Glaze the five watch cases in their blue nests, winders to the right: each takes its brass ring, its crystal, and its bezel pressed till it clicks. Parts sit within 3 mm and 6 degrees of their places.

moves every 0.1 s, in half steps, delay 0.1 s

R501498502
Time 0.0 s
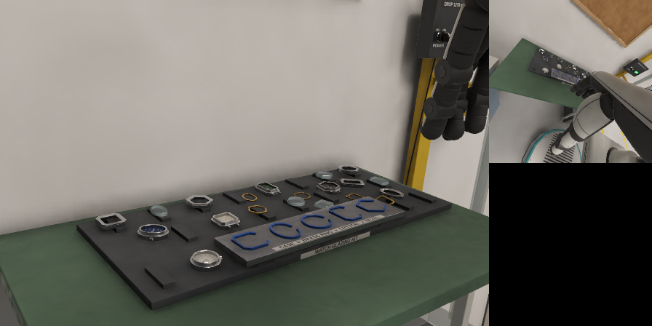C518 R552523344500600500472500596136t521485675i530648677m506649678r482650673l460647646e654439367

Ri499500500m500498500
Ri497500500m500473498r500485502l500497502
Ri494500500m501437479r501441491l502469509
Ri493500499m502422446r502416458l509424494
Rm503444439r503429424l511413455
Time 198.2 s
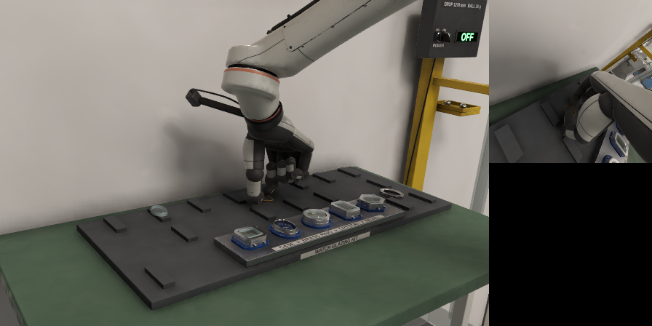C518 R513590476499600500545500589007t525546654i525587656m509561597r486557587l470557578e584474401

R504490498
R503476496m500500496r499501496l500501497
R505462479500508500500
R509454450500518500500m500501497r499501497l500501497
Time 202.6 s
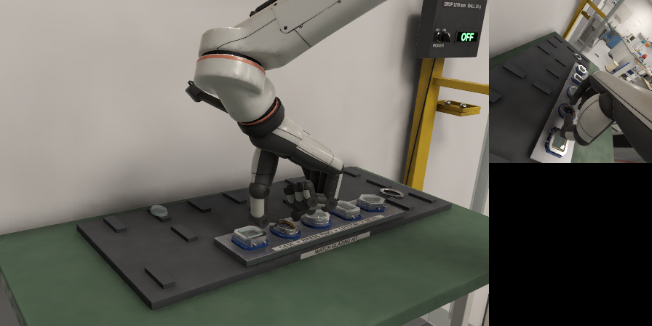C518 R520583433499600500581500558013t525542655i525591657m509561605r486558593l470556584e583467385

R496490500503500501500t500501500i500499500m499500501r500499500l501500500
R484494504504500503500t500502499i500498499m500500499r500500499l500500499
R461498512508500507500t500500501i500500501m500501502r500500501l500500501
R430500522515498510500t500501500i500498500m500501500
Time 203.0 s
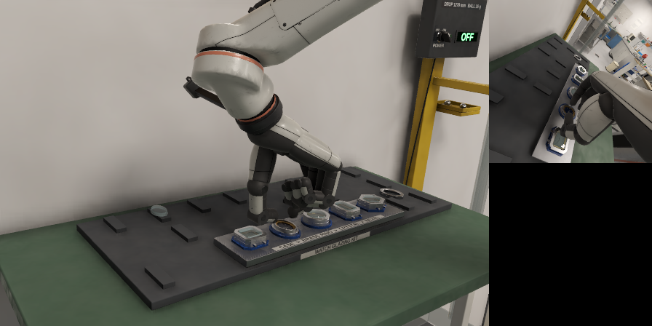C518 R518581433499600501581500558010t525544654i525589656m509561605r486557593l470556584e583467385

R404498528521498514500t500502499i500496499m500500498r500500498l501500498
R390500532523500517500t499500500i500499500m500500501r500500501l501500500
R382500534525498521500i500501500r500500501l500500501
R380500534527498522500t500499501
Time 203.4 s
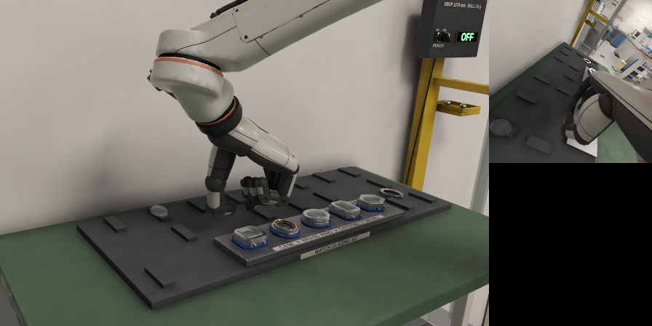C518 R499582440490598514581500558007t525545654i525587656m509561603r486557592l470556583e574478385

R390500532525498521500
R406500528521498518500
R426498523517498516500
R453498514513498511500
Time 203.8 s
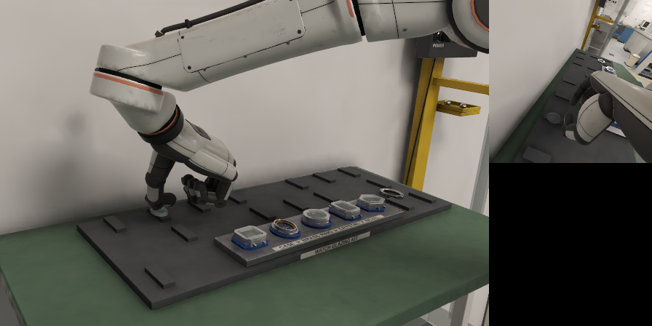C518 R475582447479593530581500558009t524545655i525589656m509562606r486557594l469556585e563498385

R476498506
R492498502503498505500
R498498501
R500498500501498502500
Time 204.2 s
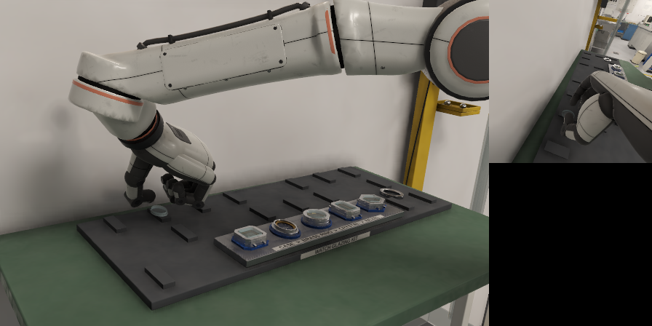C518 R468582450474590535581500559009t524545655i525589656m509562606r486557594l469556585e561507384

hold
hold
hold
hold
R504498498
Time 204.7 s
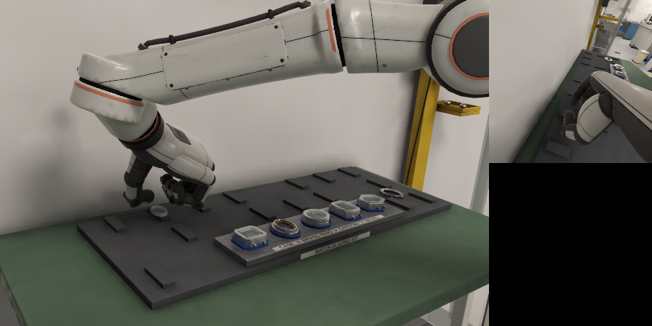C518 R467582450473590535580500560009t524545655i525589656m509562606r486557594l469556585e561507384

R505498497
hold
hold
hold
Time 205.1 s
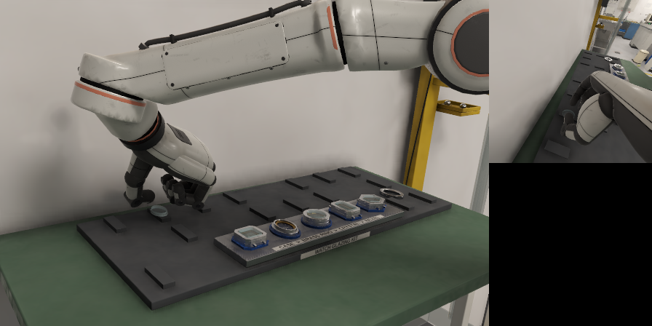C518 R468582449473590535580501559009t524545655i525589656m509562606r486557594l469556585e561506384

R504508500
R504516500
R504520498
R502514499
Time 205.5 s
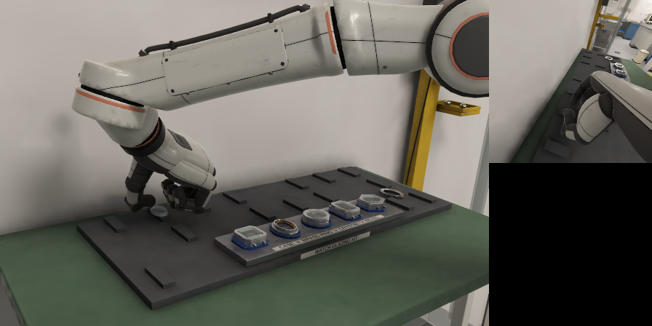C518 R468585450473590535580500559009t524545655i525589656m509562606r486557594l469556585e561507384

R502508499
R503504501
R504502498
R504500498
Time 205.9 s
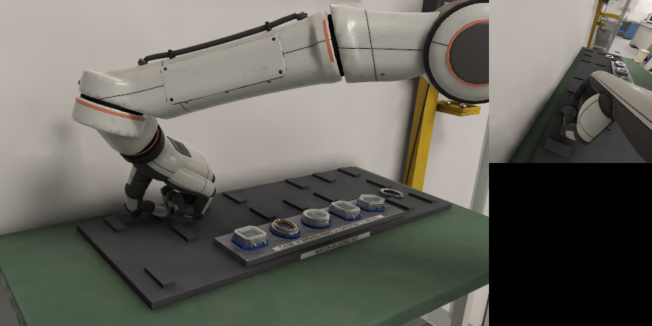C518 R468587450473590535580500559009t524545655i525589656m509562606r486557594l469556585e560508384

hold
hold
Rt500506500i500495500
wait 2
Rt500499500i500499500
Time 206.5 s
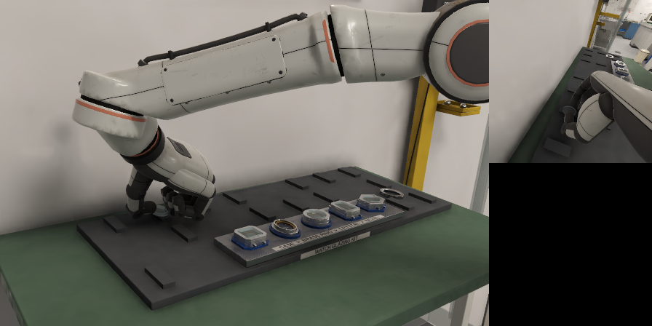C518 R468587450473590535580500559005t524548655i525586657m509562606r486557594l469556585e560508384

Rt500502498i501496498m500500498r500500498l501500498
Rt501505496i502493496m500499495r500500496l501500496
Rt501508496i502491496r500500496
Ri501492496m500500495r500500496l501501496
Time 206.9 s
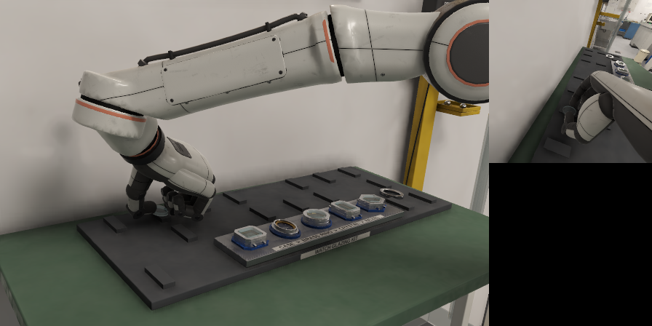C518 R468587449473590535580500560005t524548654i526586657m509562604r486557592l470556583e560508384

Rt501509496i501491496m500500495r500500496l501501496
Rr500500496
Rm500500496r500501496l500501497
Rm500500496r500501496l500501497
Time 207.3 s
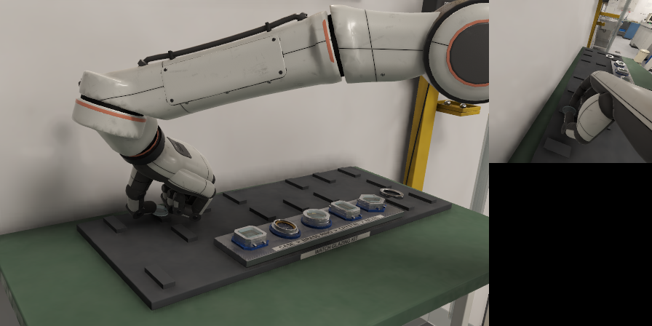C518 R468587449473590535580500559005t525547654i525586656m509561597r486557587l470557578e560508384

hold
R504490498m500500496r499501496l500501497
R506476499
R518466495m500501497r499501497l500501498
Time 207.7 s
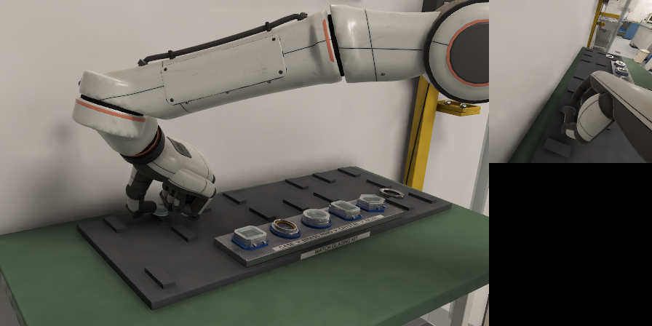C518 R468587449473590535580500559005t525547654i525586656m509561593r486558583l470558575e561508384

R539468488
R559474480497500499500m500502498r500502499l500501499
R575484476
R585492473498502496500
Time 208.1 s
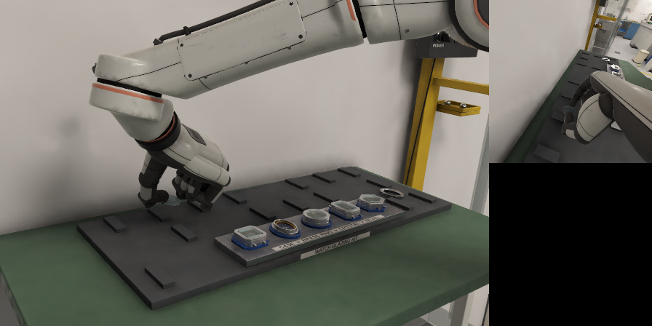C518 R475581447473590535580501560005t525547654i525586656m509563590r486559580l469559573e565492383

R590498470m500501500r500502499
R603498468497502495500
R616498463495502496500
R621498463495502496500
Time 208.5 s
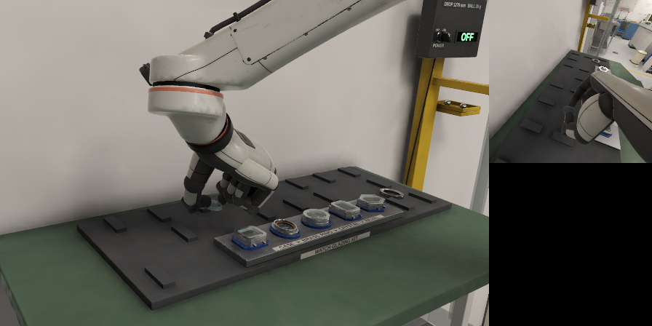C518 R494580441474590534580501560006t525547654i525586656m509564589r486561580l469560572e576473380

R614498464
R588498474497502495500
R557498483
R526498493
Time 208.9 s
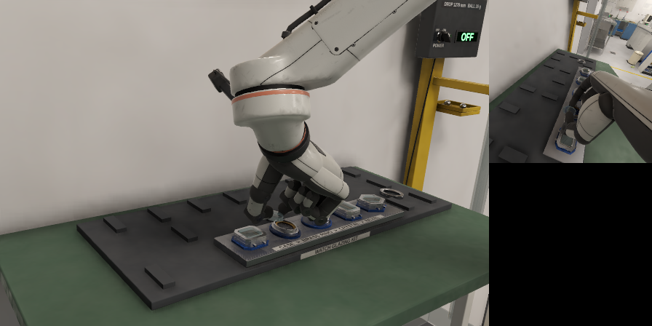C518 R517580434475591532580501560006t525547654i525586656m509564589r486561579l469560572e590459377

hold
R502500499
R502500499499502498500
hold
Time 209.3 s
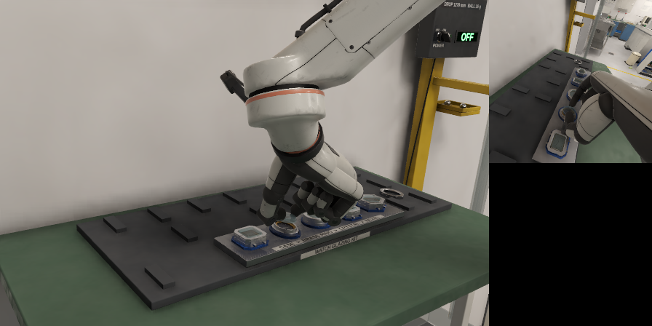C518 R520580433476592532580500559006t525547654i525586656m509564589r486561579l469560572e591458376

hold
R501504502
R501508502
R500510500
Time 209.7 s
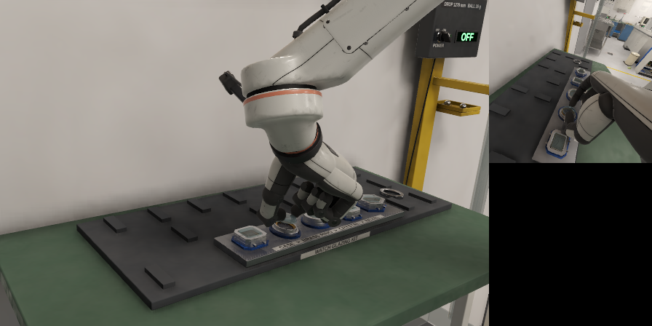C518 R520581433477592532581500559006t525547654i525586656m509564589r486561579l469560572e591458377

R502508499
R502506499
R502504499
hold
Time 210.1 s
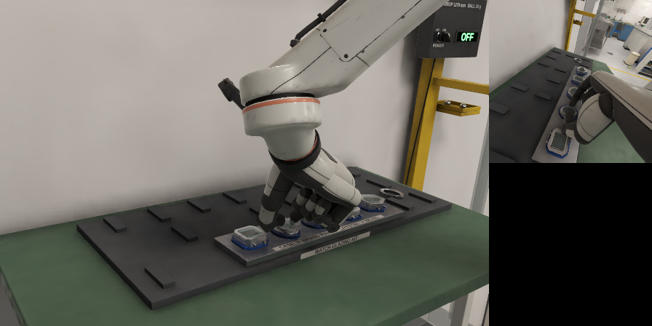C518 R520583433477592532581500559006t525547654i525586656m509564589r486561579l469560572e590459377

hold
Rt501507497i501493497
Rt500502499i500498499
Rt500499500i500501500
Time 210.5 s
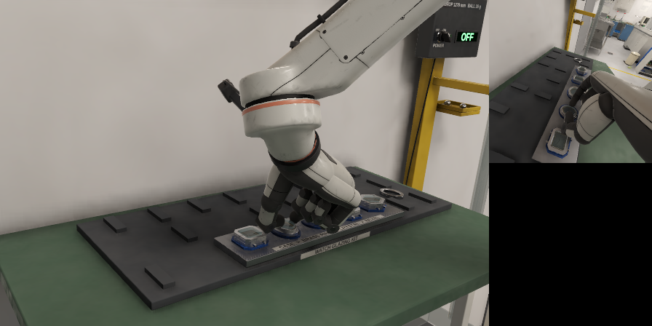C518 R520583433477592532581500559006t525547654i525586656m509564589r486561579l469560572e590459377

Rt500498500i500502500
hold
Rt500498500i500502500
hold
hold
Rt500499500
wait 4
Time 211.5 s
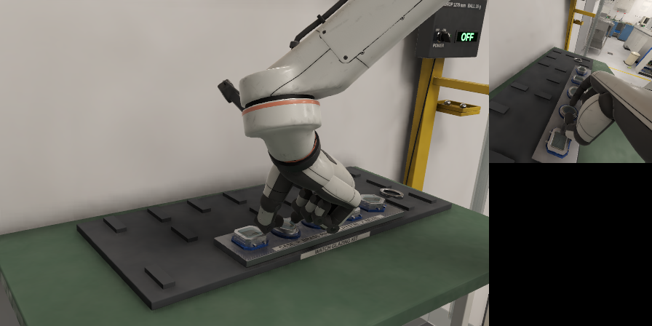C518 R520583433477592532581500559010t525545654i525588656m509564589r486561579l469560572e590459377

R501500502i499501501
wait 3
R503488501t500495501i499508501m500499503r500499502l500499502
R508476507498498501500t499492500i498512500m500498509r500496505l501497504
R528474526496496497500i499509499m500497511r500497509l501497508
R550482548493496495500t499496500i500503499m500499510r500500507l501499504
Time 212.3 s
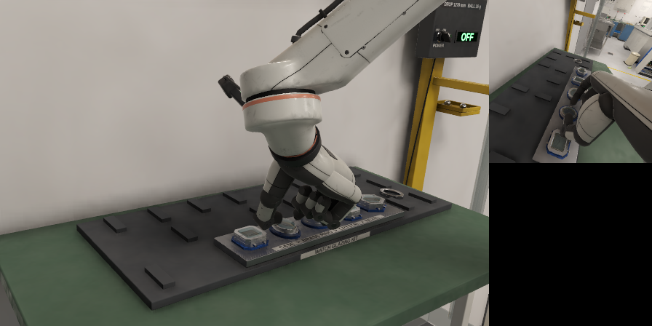C518 R520581434477592531580500559017t525541655i524595657m509563592r486560582l469558574e591458377

R575490573489494492500i500499500m500500507r500499504l500500502
R593494589485492490500m499501505r500500503l500500502
R599496597484490488500r500500503
R600496598486490487500r500500503
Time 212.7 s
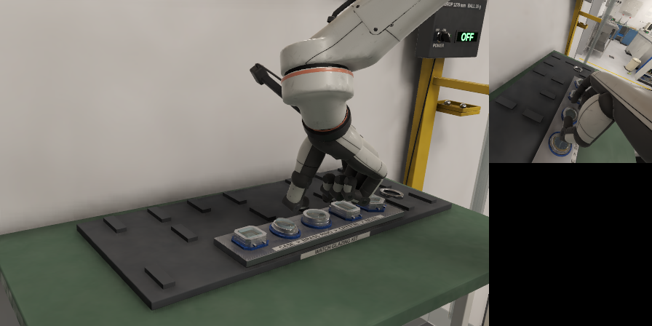C518 R535579448481595522577501563022t524536654i524597656m509562604r486558589l469557579e601452383

R603498599488490486500m500500501r500500503l501500502
R603498599488490486500l501500502
R600496598490492485500r500499502l501500502
R599498597490492485500l500499502
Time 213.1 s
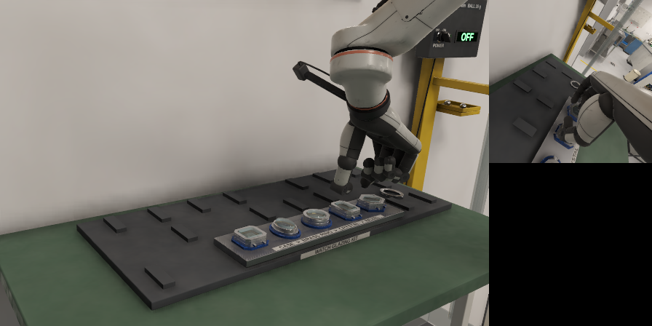C518 R557579469488599510572502570022t524537655i524597656m509562605r486558593l469557582e611449391

R589506586491492487500
R574514571493494488500
R549520544497496490500l501500501
R522520520
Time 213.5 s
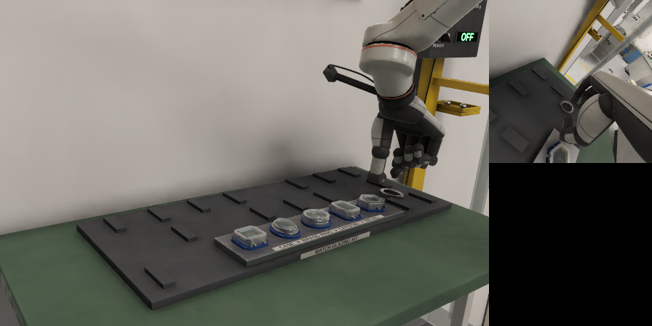C518 R576580487497600500567502574022t524537655i524597656m509562605r486557594l469556584e615451400

R507514505
hold
hold
hold
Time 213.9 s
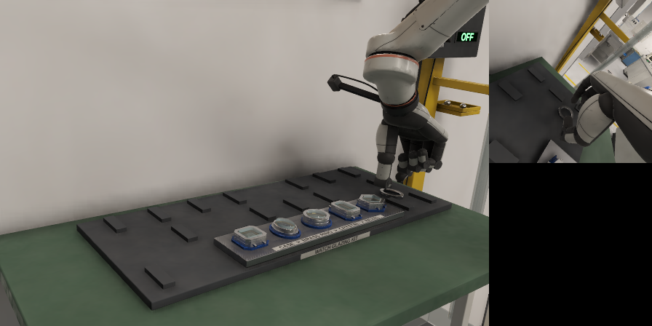C518 R579584490499600500567500574022t524537655i524597656m509562605r486557594l470556585e614452403

R502506499
R502514499
R502518499
R502516499
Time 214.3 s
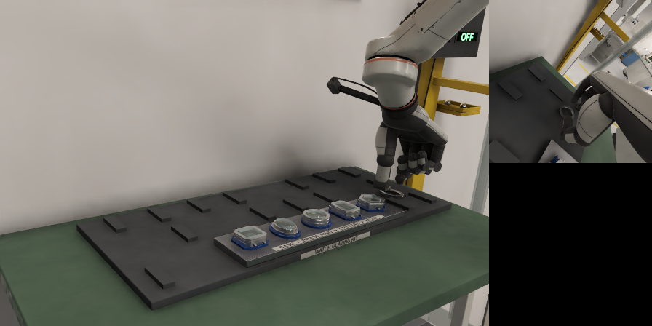C518 R579585491500600501567500574022t524537655i524597656m509562605r486557594l470556585e614453404

R502512499
R502506499
hold
hold
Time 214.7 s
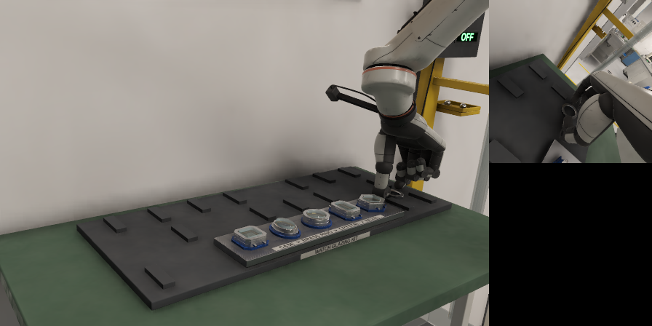C518 R579588491500600501567500574022t524537655i524597656m509562605r486557594l470556585e612454405

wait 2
Rt500503500i500497500
Rt501505500i501495500
hold
Ri501495500
Ri500495500
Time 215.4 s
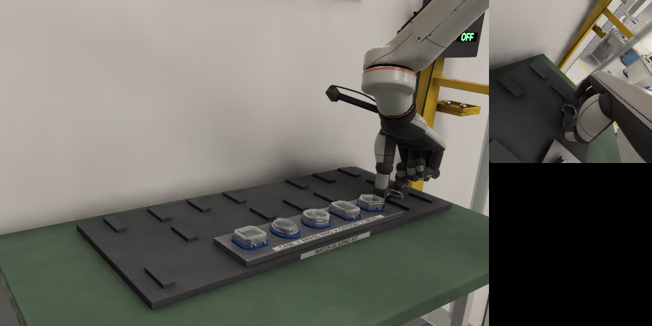C518 R579588491500600501567500574015t524541655i525593657m509562605r486557594l470556585e612454405

Rt500496500i500499500
Rt500502498i501495497m500500498r500500498l500500499
Rt501510496i502489495m500499495r500500496l500500496
Ri501490496r500500496l501500496
Rm500500495r500500496l501501496
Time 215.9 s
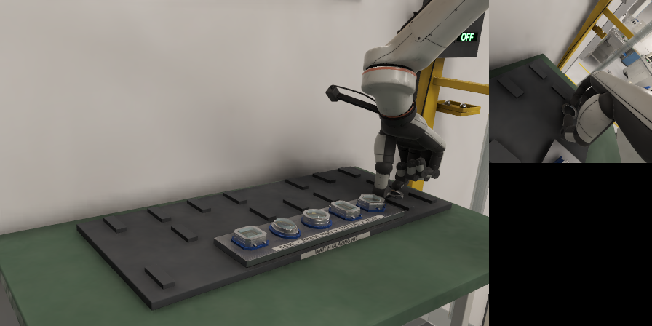C518 R579588491500600501567500574015t524540654i525591656m509562603r486557592l470556583e612454405

Ri502489496m500500495r500500496l501501496
Rt501512496r500500496
Rt501513496i502487495m500500496r499501496l500501497
Rm500501496r499501496l500501497
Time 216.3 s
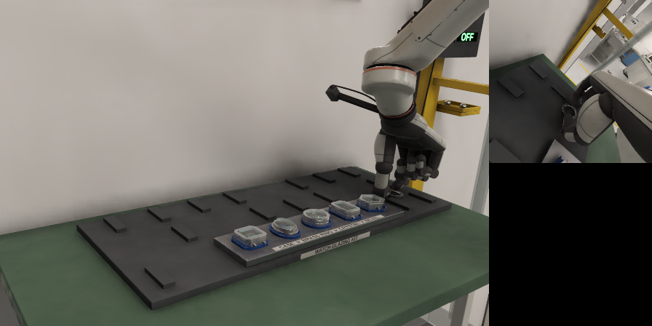C518 R579588491500600501567500574015t525540655i525591657m509561597r486557587l470557578e612454405

hold
R503498496t501515495i503486494m500501497r500501497l500501497
R500484496t501515494i503485493m500501497r500502498
R495466491
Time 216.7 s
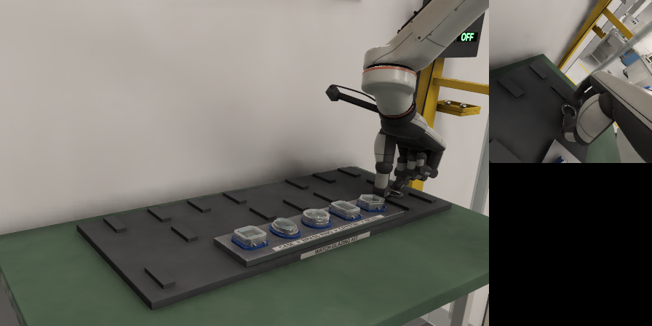C518 R579588491499600501567500574015t525540655i525591657m509562593r486558583l469558575e612454405

R475450475500502500500t501516494m500501498r500502498l500501499
R452446453500506500500
R425462427500508500500
R408482408500510500500r499501499l500500499
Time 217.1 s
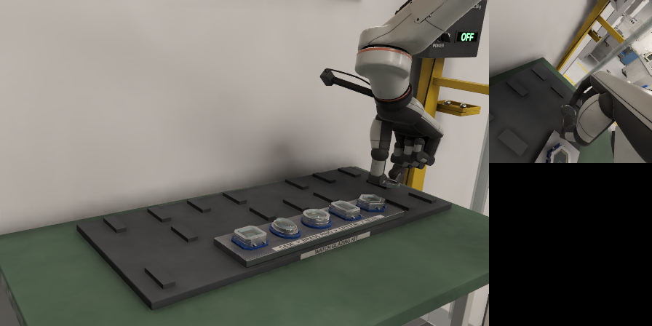C518 R573579485499600501568500573016t525540655i525591657m509564590r486560581l469559573e613451399

R400496402497510499500
R396500399497510499500
R397500401498510501500
R396500399496510502500
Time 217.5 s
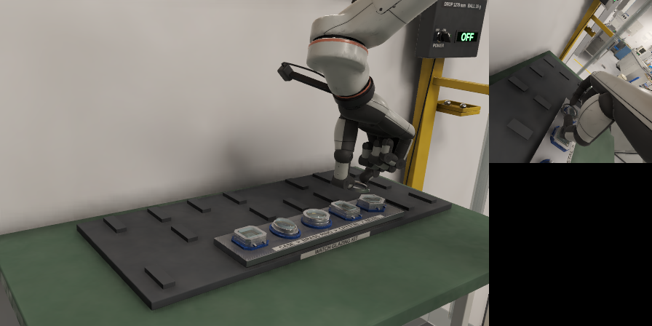C518 R552577465500600502574499567016t525540655i525591657m509564590r485561580l468559572e604453393

R396500399496510502500
R401500403496510502500
R415502416496508502500
R433504434496506502500
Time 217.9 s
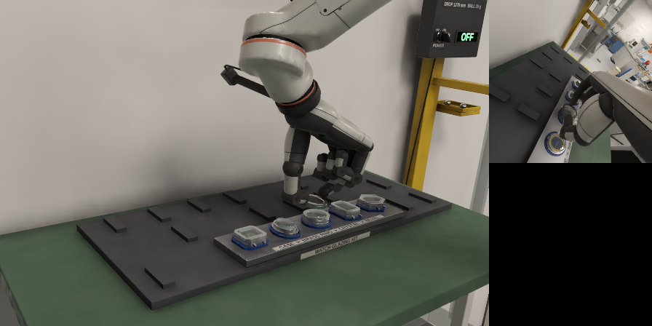C518 R530577443500600502579499561016t525540655i525591657m509564590r485561580l468559572e591460387

R460508460496504502500
R484510483
R497506495
R502500499499500503500
